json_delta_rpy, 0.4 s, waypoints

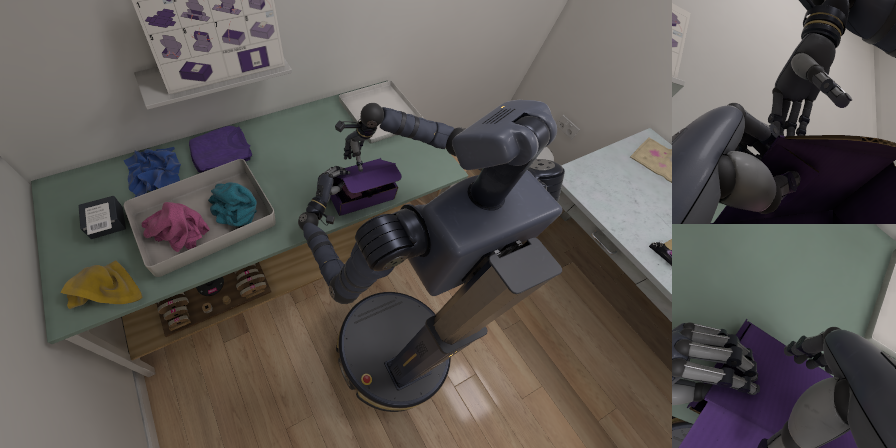R 524 49 1005, -42 10 -90, 91 -3 -42, 96, tips 15 -12 123, 21 106 124, 4 106 126, -13 107 122, -28 103 103. L 513 78 951, 24 -95 -18, -59 0 -81, 2, tips 16 -40 123, 22 -57 126, 5 -57 124, -12 -57 121, -27 -56 109. Base. Camera -228 527 2001, 46 -27 -85, -41 -91 6

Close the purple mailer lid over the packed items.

{"right": {"position": {"x": -16.2, "y": 13.6, "z": -23.3}, "rotation": {"roll": -1.6, "pitch": 1.7, "yaw": 0.3}, "thumb": {"thumb_x": 0.1, "thumb_y": 0.7, "thumb_z": 0.1}, "index": {"index_x": -0.1, "index_y": 0.2, "index_z": -0.1}, "middle": {"middle_x": 0.0, "middle_y": -0.1, "middle_z": -0.1}, "ring": {"ring_x": -0.1, "ring_y": -0.1, "ring_z": 0.1}, "little": {"little_x": -0.3, "little_y": 1.9, "little_z": -0.5}}, "left": {"position": {"x": -0.2, "y": -0.3, "z": -1.8}, "rotation": {"roll": 0.2, "pitch": 0.2, "yaw": 0.1}, "grip": 0.01, "thumb": {"thumb_x": -0.2, "thumb_y": -24.0, "thumb_z": -11.0}, "index": {"index_x": -2.6, "index_y": 17.4, "index_z": -7.6}, "middle": {"middle_x": -0.5, "middle_y": 9.2, "middle_z": -5.2}, "ring": {"ring_x": 0.1, "ring_y": 1.3, "ring_z": -0.4}, "little": {"little_x": 0.0, "little_y": 1.0, "little_z": -0.3}}}
